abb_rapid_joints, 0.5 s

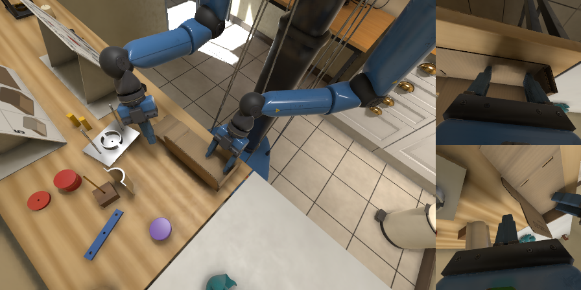R joints 3 3 94 31 -90 -57, 480 -121 89, 13 51 -85, -84 51 18, 0. L joints -43 -19 102 -24 -63 50, 362 60 20, 51 1 -86, 0 100 1, 69. Torso joints 774. Base. Camera 630 183 634, -44 -23 -87, -65 75 13
T_ROB_R: MoveAbsJ [3.0,2.6,94.4,30.8,-90.4,-57.1], vmax, fine, tool0;
T_ROB_R: g_MoveTo 0.0;
T_ROB_L: MoveAbsJ [-43.3,-18.5,102.5,-23.8,-63.1,49.9], vmax, fine, tool0;
T_ROB_L: g_MoveTo 68.8;
Set_torso [773.7];
Set_base [0.0,0.0,0.0];

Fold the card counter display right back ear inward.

T_ROB_R: MoveAbsJ [3.9,-4.4,91.6,30.0,-77.0,-45.5], vmax, fine, tool0;
T_ROB_L: MoveAbsJ [-43.6,-17.7,100.5,-24.1,-63.7,49.8], vmax, fine, tool0;
T_ROB_L: g_MoveTo 70.2;
Set_torso [772.8];
